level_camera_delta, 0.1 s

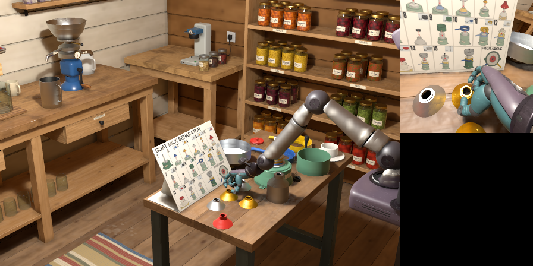R 130 1147 2025, -44 87 -24, -48 0 88, 25, tips 16 19 107, 17 75 108, 7 44 74, -10 40 66, -21 39 59. Base. Camera 1178, 0 39 92, 100 0 0

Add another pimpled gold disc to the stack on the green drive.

R500502501500500500499t500500500i500500500m500500499r500500499l500500500
